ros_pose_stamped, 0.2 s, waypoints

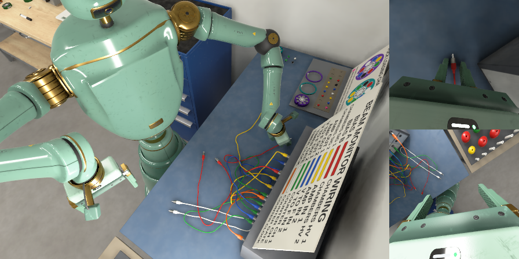R 419 -223 406, 0 0 -100, 0 -100 0, 110. L 427 445 15, 17 44 -88, 93 -38 -1, 28. Base. Camera 749 -115 993, -52 23 -82, 55 83 -11
right_pose: {position: {x: 0.4189, y: -0.2235, z: 0.4055}, orientation: {x: -1.000, y: 0.000, z: 0.000, w: 0.000}}
right_gripper: {position: 0.1100}
left_pose: {position: {x: 0.4272, y: 0.4453, z: 0.0155}, orientation: {x: -0.805, y: -0.540, z: -0.200, w: 0.141}}
left_gripper: {position: 0.0278}
base: {forward: 0.0000, left: 0.0000, turn_left: 0.000}

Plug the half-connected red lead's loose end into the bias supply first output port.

right_pose: {position: {x: 0.4191, y: -0.2234, z: 0.4055}, orientation: {x: -1.000, y: 0.000, z: 0.000, w: 0.000}}
left_pose: {position: {x: 0.4274, y: 0.4444, z: 0.0150}, orientation: {x: -0.805, y: -0.540, z: -0.199, w: 0.140}}
left_gripper: {position: 0.0000}
